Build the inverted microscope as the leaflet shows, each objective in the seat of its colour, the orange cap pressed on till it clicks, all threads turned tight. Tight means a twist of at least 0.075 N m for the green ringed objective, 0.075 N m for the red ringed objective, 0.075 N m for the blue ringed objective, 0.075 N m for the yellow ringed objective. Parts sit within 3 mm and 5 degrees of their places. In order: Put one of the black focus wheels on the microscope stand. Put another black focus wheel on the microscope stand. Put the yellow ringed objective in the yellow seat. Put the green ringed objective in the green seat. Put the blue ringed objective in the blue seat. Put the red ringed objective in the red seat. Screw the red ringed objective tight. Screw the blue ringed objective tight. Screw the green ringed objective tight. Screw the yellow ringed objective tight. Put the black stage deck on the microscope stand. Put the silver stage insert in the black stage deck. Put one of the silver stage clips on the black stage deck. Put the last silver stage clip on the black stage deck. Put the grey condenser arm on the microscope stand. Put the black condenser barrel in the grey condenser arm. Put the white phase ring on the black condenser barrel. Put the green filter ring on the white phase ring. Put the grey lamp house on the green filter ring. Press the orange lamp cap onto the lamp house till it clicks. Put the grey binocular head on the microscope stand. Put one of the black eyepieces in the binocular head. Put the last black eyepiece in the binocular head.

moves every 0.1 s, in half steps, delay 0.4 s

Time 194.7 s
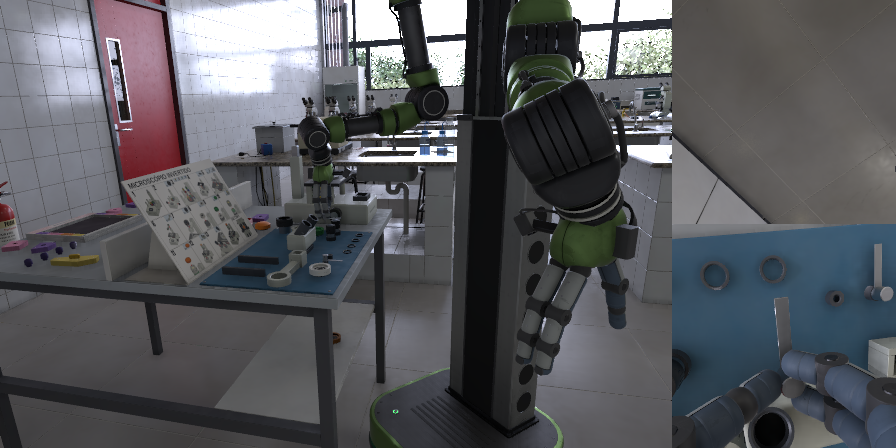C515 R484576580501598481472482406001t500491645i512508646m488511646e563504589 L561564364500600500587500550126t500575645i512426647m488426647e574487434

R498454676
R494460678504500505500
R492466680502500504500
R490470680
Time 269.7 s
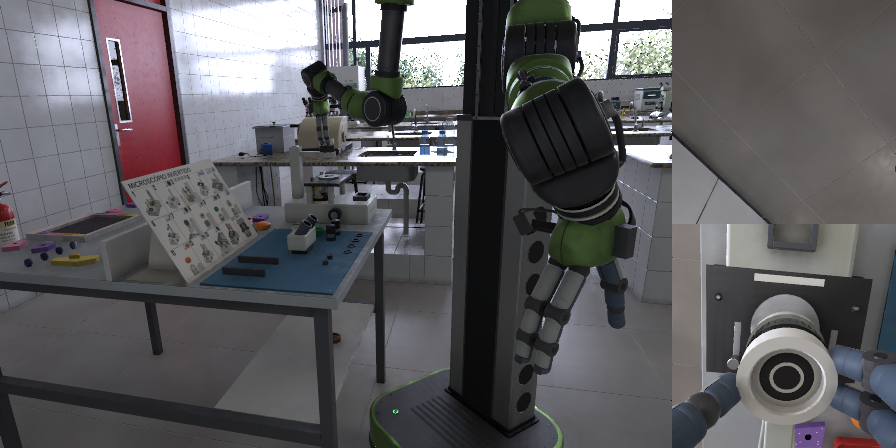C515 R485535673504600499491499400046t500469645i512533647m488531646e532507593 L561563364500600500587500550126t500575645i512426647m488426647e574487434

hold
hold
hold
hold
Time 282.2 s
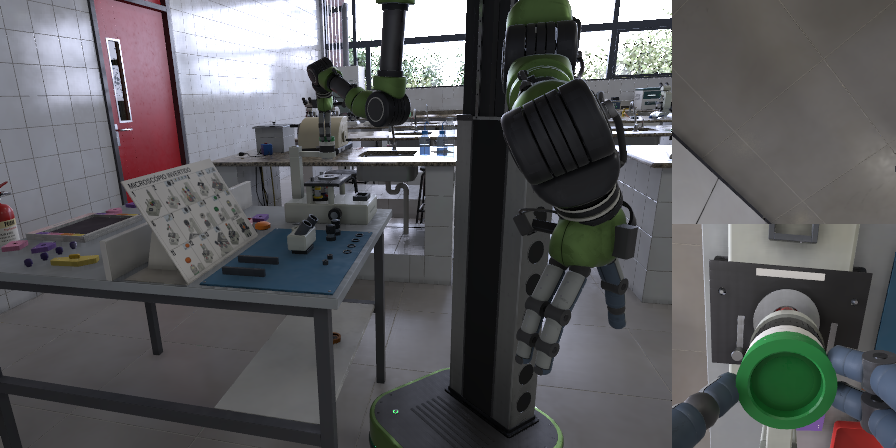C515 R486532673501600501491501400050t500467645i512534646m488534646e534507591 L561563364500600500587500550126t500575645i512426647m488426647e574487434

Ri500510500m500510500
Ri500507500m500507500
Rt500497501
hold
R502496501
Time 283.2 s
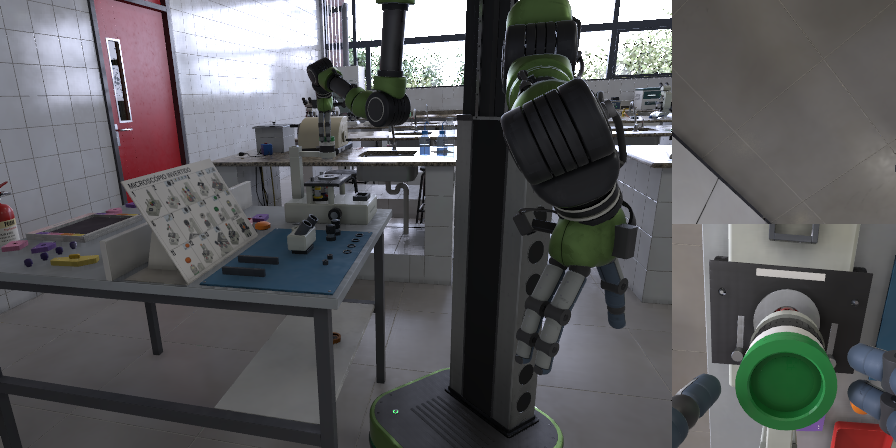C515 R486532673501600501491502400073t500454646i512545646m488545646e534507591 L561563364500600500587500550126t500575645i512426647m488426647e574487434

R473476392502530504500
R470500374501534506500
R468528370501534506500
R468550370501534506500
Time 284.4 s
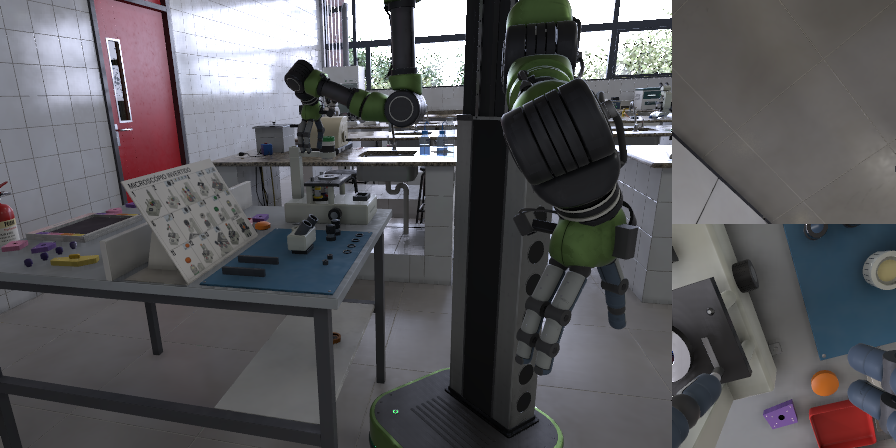C515 R474541629495600507451504413073t500454646i512545646m488545646e547507583 L561563364500600500587500550126t500575645i512426647m488426647e574487434

R479620414503520510500
R480620420502518511500
R483612432502516511500
R487600445500514510500
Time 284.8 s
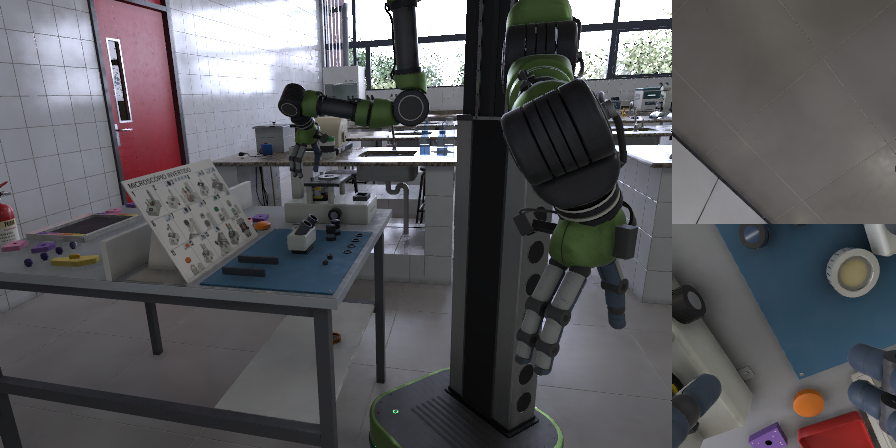C515 R469559613492599511440503420073t500454646i512545646m488545646e549507585 L561564364500600500587500550126t500575645i512426647m488426647e574487434

R492574461500510507500
R495550476501506506500
R498526489
hold
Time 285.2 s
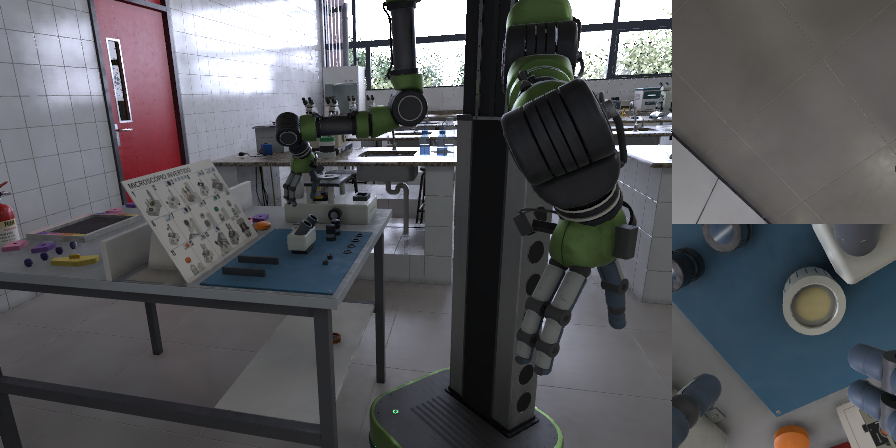C515 R466578600487598514432502427073t500454646i512545646m488545646e545508586 L561564364500600500587500550126t500575645i512426647m488426647e574487434

hold
hold
hold
hold
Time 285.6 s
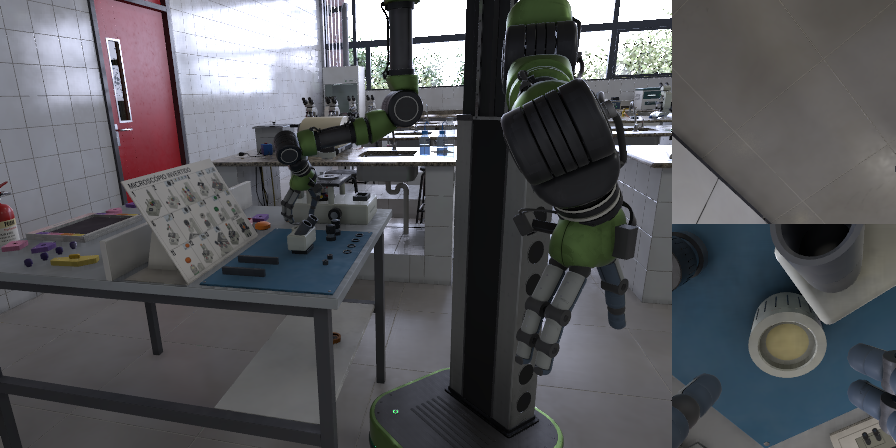C515 R465586596485598515429500429073t500454646i512545646m488545646e543508586 L561564364500600500587500550126t500575645i512426647m488426647e574487434

hold
R499498502
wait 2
R499516502t500504500i500495500m500495500
R499536502
R500548500t500504500i500495500m500495500
R502550501t500505500i500495500m500495500
R502542501t500505500i500495500m500495500
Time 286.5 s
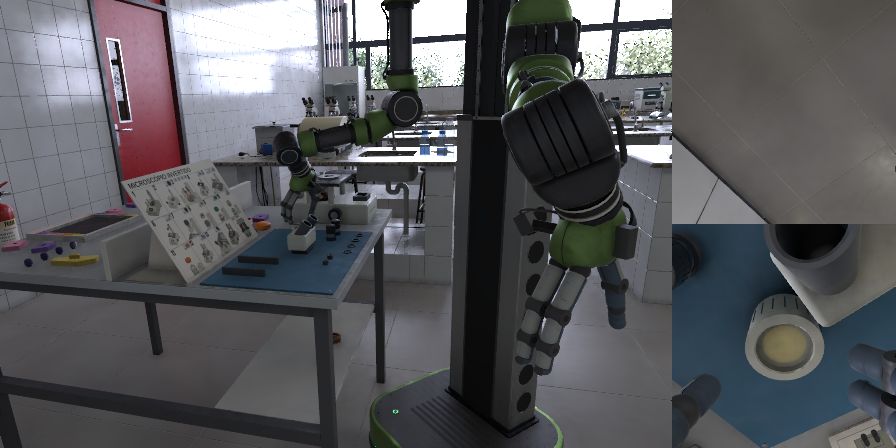C515 R465586596485598515429500429073t500454646i512545646m488545646e543508586 L561564364500600500587500550126t500575645i512426647m488426647e574487434

R502534501497500500500t500505500i500495500m500495500
R500520503t500505500i500495500m500495500
R500512503t500505500i500495500m500495500
Rt500505500i500495500m500495500
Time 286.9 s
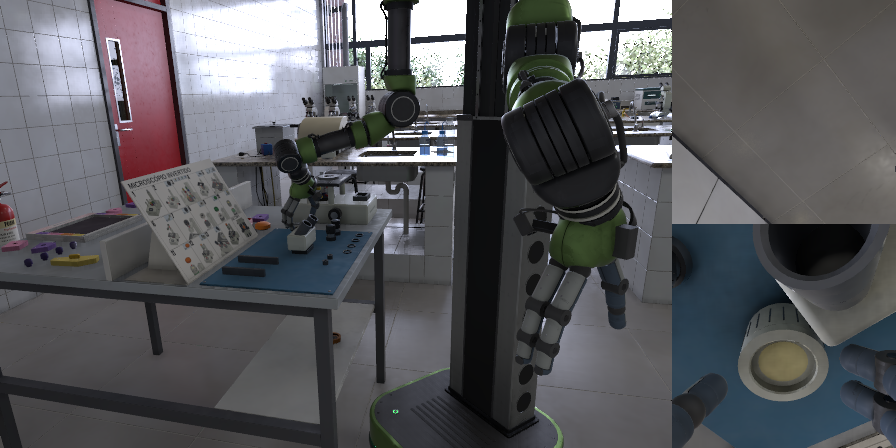C515 R464593595485598515429500429062t500460646i512539646m488539646e540508586 L561564364500600500587500550126t500575645i512426647m488426647e574487434

Rt500505500i500495500m500495500
Rt500505499i500497500m500497500
Rt500513497i500491499m500491499
Rt500521494i500485497m500485497
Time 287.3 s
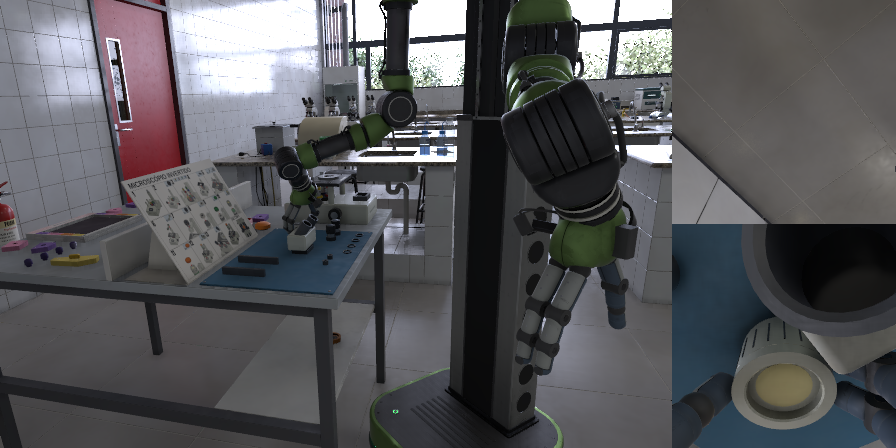C515 R464597595485598514429499429052t500465646i512534646m488534646e539508586 L561563364500600500587500550126t500575645i512426647m488426647e574487434

Rt500522493i500483496m500483496
R500496503t500523493i500481495m500482495
R502490501t500522494
R500478503t500521494m500481495
R502464501
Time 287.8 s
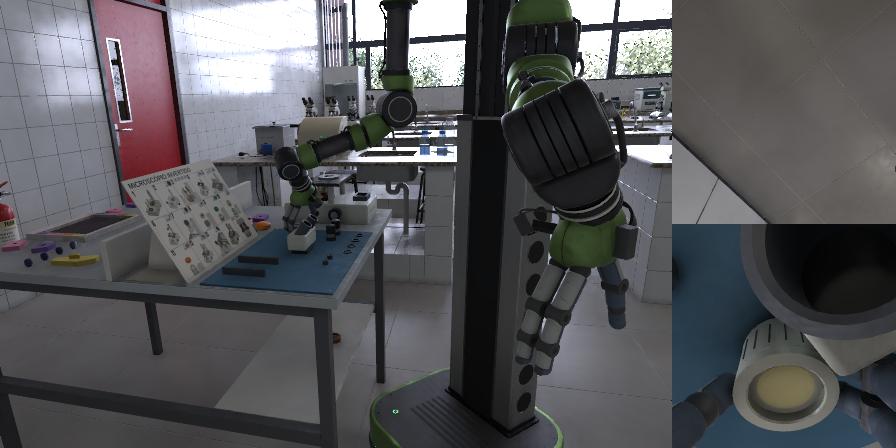C515 R464597595485598514429499429047t500468645i512532647m488532647e539508586 L561564364500600500587500550126t500575645i512426647m488426647e574487434

R500452503
R502442501
R502436504
R504432508
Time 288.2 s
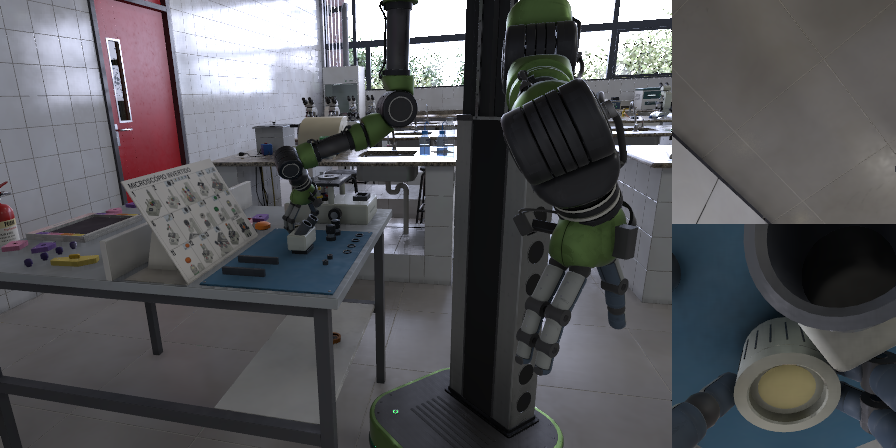C515 R464595595485598514429499429047t500468645i512532647m488532647e540508586 L561563364500600500587500550126t500575645i512426647m488426647e574487434

R506422522500498500500
R511410538500494497500
R515396559497490498500
R519388574497488498500
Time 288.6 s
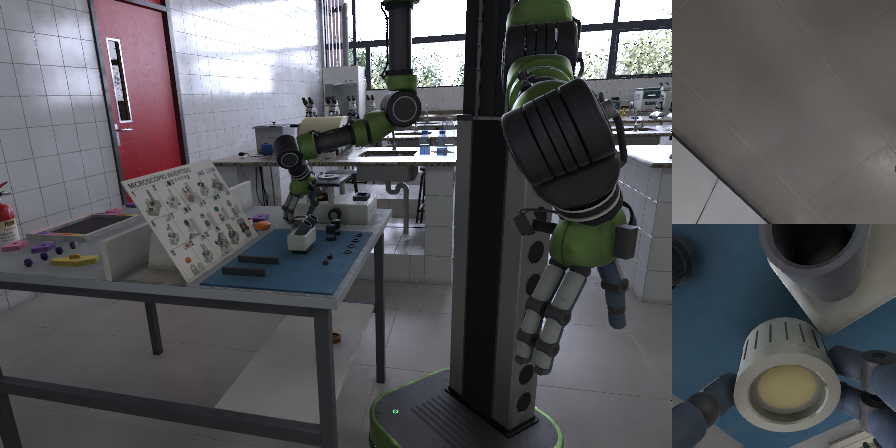C515 R464586595485598514430499429047t500468645i512532647m488532647e543508586 L561563364500600500587500550126t500575645i512426647m488426647e574487434

R524384588497488498500
R525384594498488496500
R527386598496488495500
R527388600496488495500
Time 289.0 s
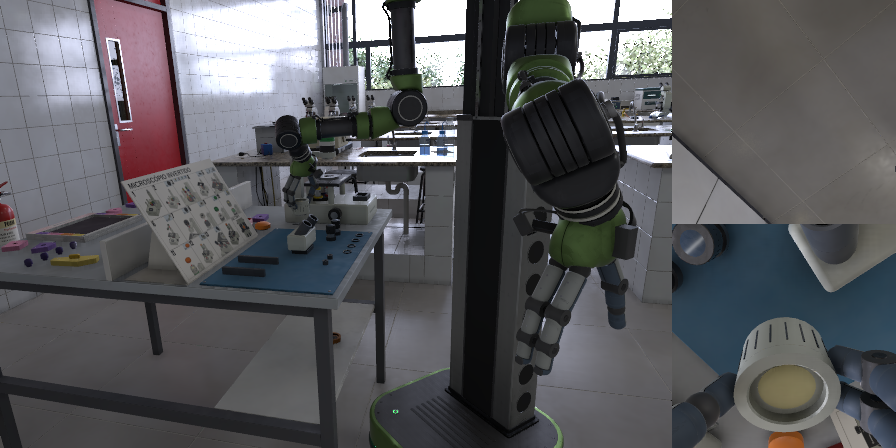C515 R466571602485598512432499427047t500468645i512532647m488532647e549507586 L561564364500600500587500550126t500575645i512426647m488426647e574487434

R526390605496490495500
R527392608498490493500
R528396609498490493500
R530400613496490492500
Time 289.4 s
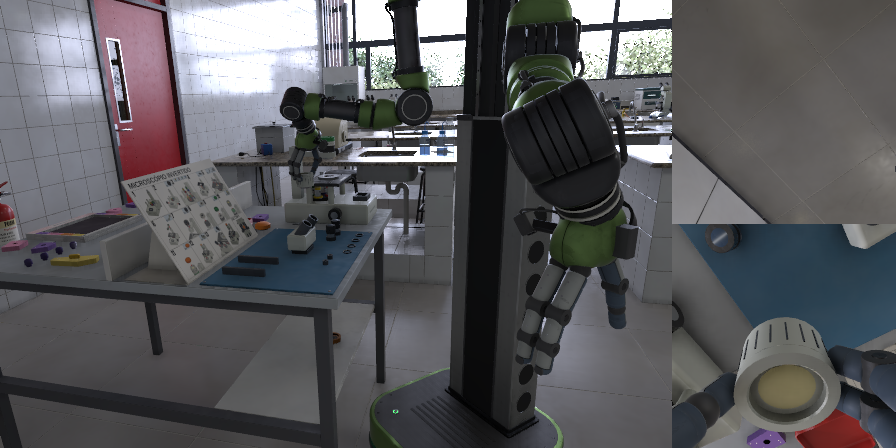C515 R470552616486599509437498422047t500468645i512532647m488532647e551507583 L561563364500600500587500550126t500575645i512426647m488426647e574487434

R530406616495490494500
R531410621495490494500
R533418625496488492500
R534428628498488493500
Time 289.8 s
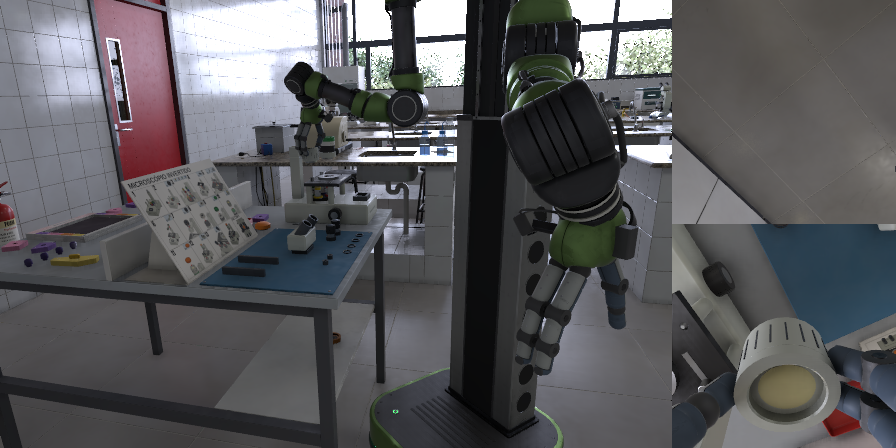C515 R474535633489599506442498419047t500468645i512532647m488532647e543508583 L561564364500600500587500550126t500575645i512426647m488426647e574487434

R533446622499486494500
R531468611501484496500
R527486590502484497500
R520498563504486498500
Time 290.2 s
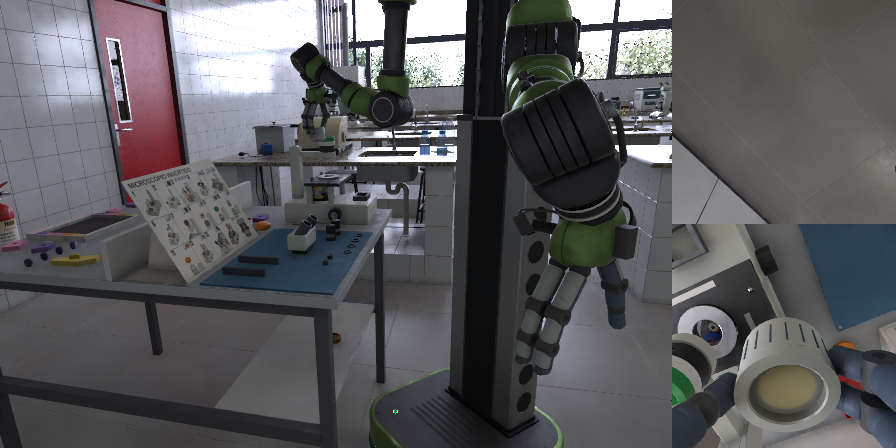C515 R480521652492600501447497415047t500468645i512532647m488532647e531507591 L561563364500600500587500550126t500575645i512426647m488426647e574487434

R514502538
R507502518
R504500508503498500500
hold
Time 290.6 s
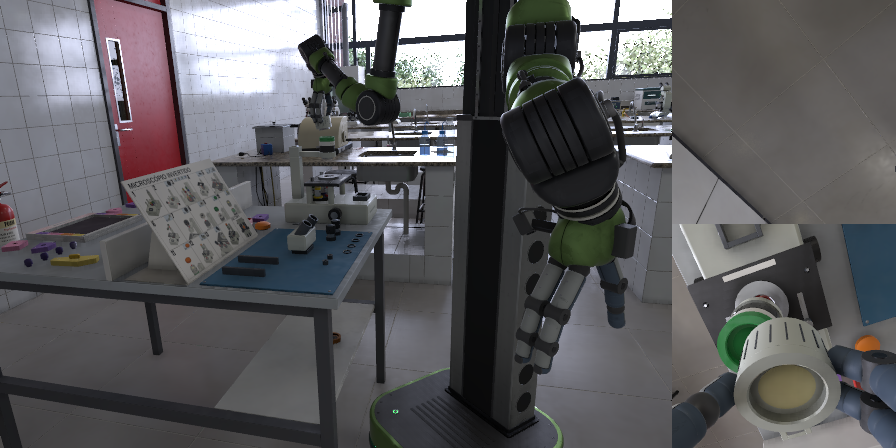C515 R485515670495600500454498411047t500468645i512532647m488532647e527506599 L561563364500600500587500550126t500575645i512426647m488426647e574487434

R502500501
hold
hold
hold
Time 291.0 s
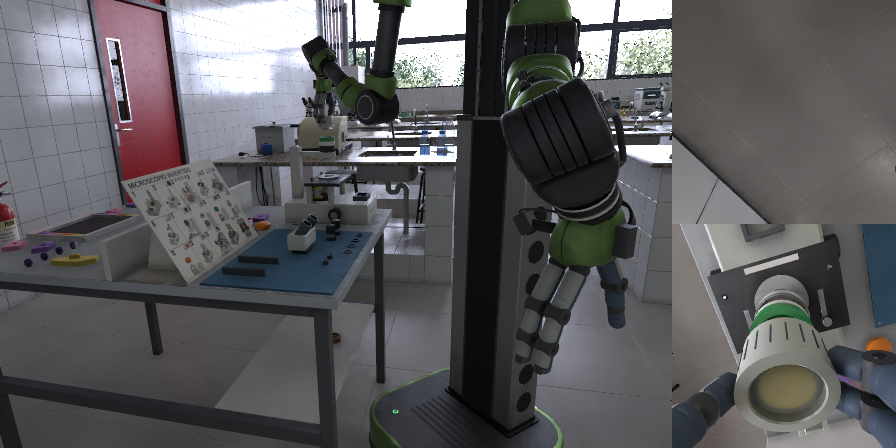C515 R486516673495600502457500410047t500468645i512532647m488532647e527506600 L561563364500600500587500550126t500575645i512426647m488426647e574487434

hold
R503500500
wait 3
R503514502499500502500
R505530504496500502500
R505536504
